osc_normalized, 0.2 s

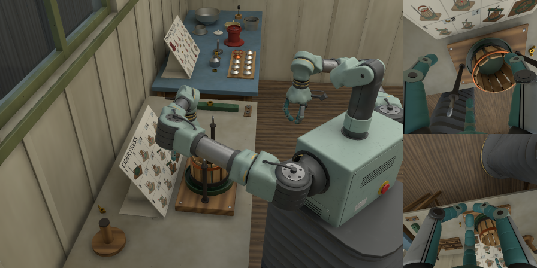R 402 -230 1046, 0 0 -100, -6 100 0, 14, tips 0 -15 147, 13 8 147, -14 8 147. L 584 159 966, 0 2 -100, 88 -48 -1, 134, tips 0 78 147, 64 -37 147, -64 -37 147. Base. Camera -409 815 1926, 65 -47 -60, -60 -80 -2

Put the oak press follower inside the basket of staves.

[0.001, 0.003, 0.000, 0.000, 0.000, 0.000, 0.80, 0.000, 0.000, 0.000, 0.000, 0.000, 0.000, 0.000, 0.000, 0.000, -0.010, 0.288, 0.093, 0.012, 0.009, -0.172, -0.66, 0.000, -0.022, 0.000, -0.045, 0.020, 0.000, 0.047, 0.027, 0.000, 0.000, 0.000, 0.000]
